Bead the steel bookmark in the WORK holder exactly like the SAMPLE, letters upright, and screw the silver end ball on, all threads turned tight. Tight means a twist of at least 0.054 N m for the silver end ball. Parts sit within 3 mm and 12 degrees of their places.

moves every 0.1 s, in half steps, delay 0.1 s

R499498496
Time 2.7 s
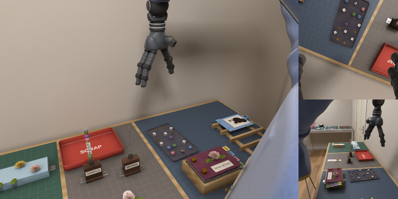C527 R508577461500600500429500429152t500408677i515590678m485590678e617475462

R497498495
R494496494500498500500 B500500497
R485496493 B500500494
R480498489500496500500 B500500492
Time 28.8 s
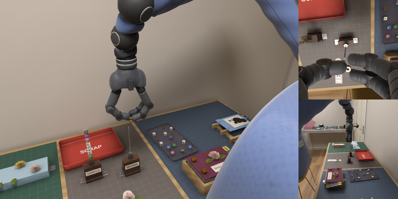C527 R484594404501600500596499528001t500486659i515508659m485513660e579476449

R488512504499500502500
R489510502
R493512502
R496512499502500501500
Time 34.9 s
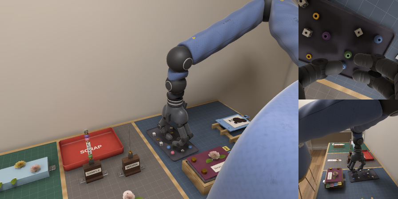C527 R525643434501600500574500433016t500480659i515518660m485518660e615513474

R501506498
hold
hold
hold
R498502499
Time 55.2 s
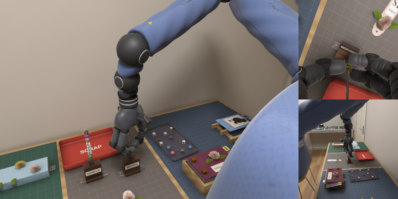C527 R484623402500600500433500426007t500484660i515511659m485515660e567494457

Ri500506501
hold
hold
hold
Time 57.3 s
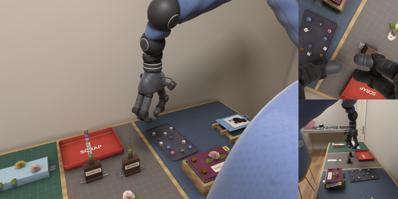C527 R506604420500600500437500422016t500479658i515518660m485519661e603484460

R562560546500494500500e562544529
R562562546502492501500e564546530
R562560546502492501500e561546525
R562564546501494498500e562550523
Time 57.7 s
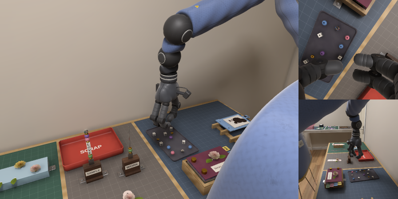C527 R520618431499600499442499419016t500479658i515518660m485519661e616493465

R561562546501494498500e560554522
R557564543501494498500e558552522
R547564535502496501500e545548517
R534564524502496501500
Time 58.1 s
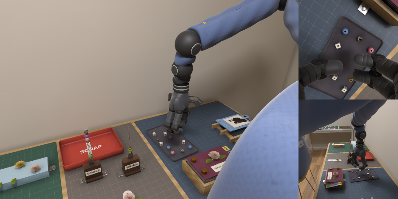C527 R533632440500600499445499417016t500479658i515518660m485519661e628504470

R519556513
R509546505
R502530501
R501516498
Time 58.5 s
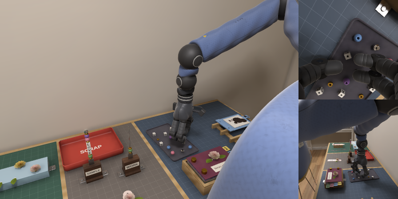C527 R535643443500600499446499416016t500479658i515518660m485519661e629512473

R499506497
hold
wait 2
R501500498
R501504498503502499500
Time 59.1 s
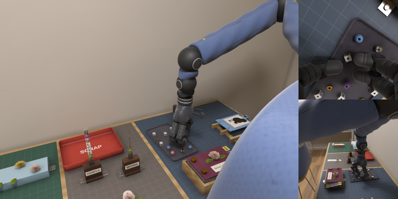C527 R536644443500600500446500416016t500479658i515518660m485519661e629513473

R499510497
R499514497e497508503
R499512497e501506503
R501508498
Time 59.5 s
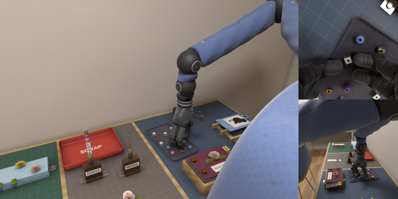C527 R535647443500600500445501416016t500479658i515518660m485519661e627513473

R499504497
R499502497
hold
Rt500505500i500496500m500495499
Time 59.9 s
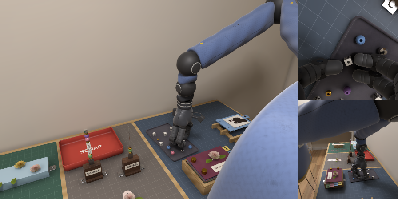C527 R535648443500600501445501416016t500479658i515518660m485519661e627514474

Rt500506500i500495500
Rm500495500
Rt500504500i500495500m500495500
Rt500503500i500495500m500495500
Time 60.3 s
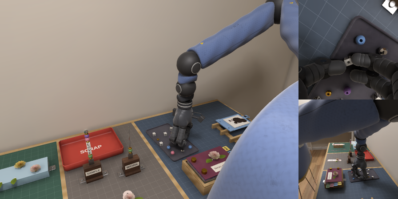C527 R535648443500600501445501416005t500485659i515514660m485513660e627514474

Rt500498500i500501500m500495500
Rt500500499i500499499m500500499
Rt500502498i500498498m500500499
Rt500504498i500496498m500499499
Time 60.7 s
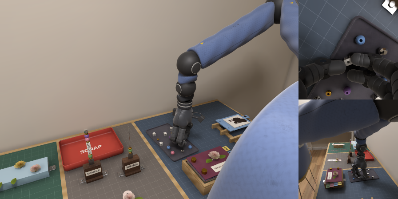C527 R535648443500600501445501416004t500485658i515513660m485510659e627514474

hold
R499496497
R499490497
R499484497
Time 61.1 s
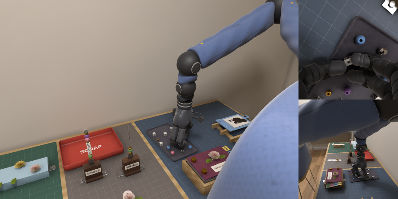C527 R535648443500600501445501416003t500485658i515513660m485508659e627514474

R501480498
R501480498
R499480497
R499480497
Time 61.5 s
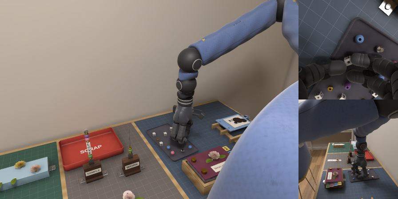C527 R536644443500600501445501416003t500485658i515513660m485508659e628512473

R499486497
hold
hold
R497484497
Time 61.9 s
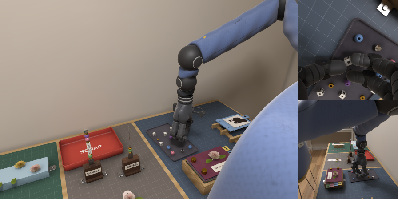C527 R536643443500600501445501416003t500485658i515513660m485508659e629511472

R494466494
R484446486500496500500e500466487
R470434475500490500500e484456484
R453430463500482500500e464450482
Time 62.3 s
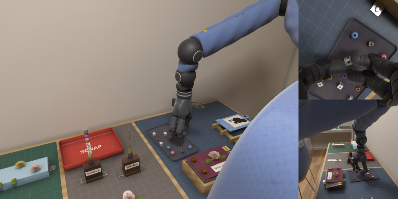C527 R532632440500600501448500415003t500485658i515513660m485508659e627504470

R439432454498476499500
R431432449498474499500
R429432448500474500500
R429432448500472500500e437452474
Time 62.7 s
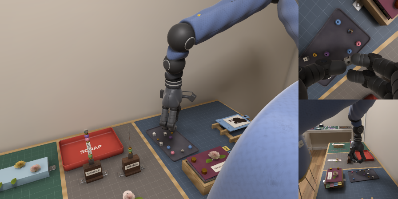C527 R518618430500600500465500406003t500485658i515513660m485508659e613493465

R431432447500472500500e440452471
R429432447498474499500e441456469
R428434446498474499500e441458467
R428438446499472502500e439462467
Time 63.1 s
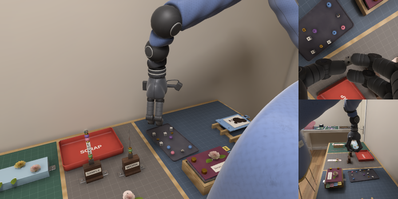C527 R503604419501600500485500401003t500485658i515513660m485508659e599482457

R426444445499474502500e438466466
R429456447500478500500e436476470
R433468450500482500500e438484473
R443480457e448490478
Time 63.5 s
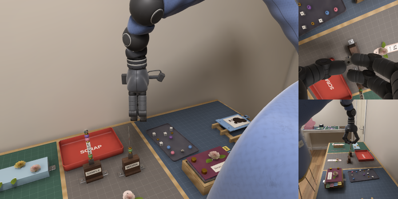C527 R488594408501600500502500400003t500485658i515513660m485508659e584475449

R455488466e458496486
R470494475e472502495
R482498483499500502500e484504499
R492500491
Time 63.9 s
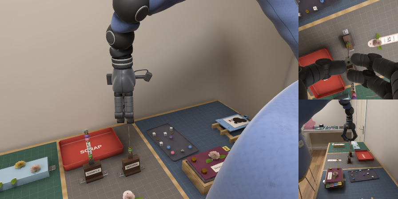C527 R480593403500600500503500400003t500485658i515513660m485508659e576474446

hold
hold
R500510500499496497500
R501520503
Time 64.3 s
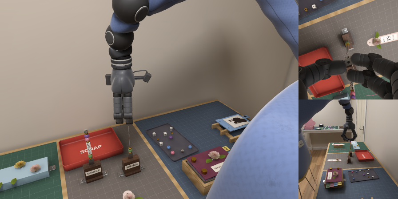C527 R480594403501600500504500400003t500485658i515513660m485508659e576474447

R499520502501498498500
R501516498
R499512496
R499508496
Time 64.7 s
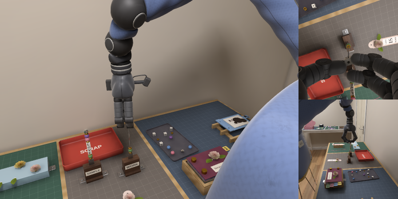C527 R480598403501600500505500400003t500485658i515513660m485508659e574477448

R499506497
R499506497
R499508497
R499508497
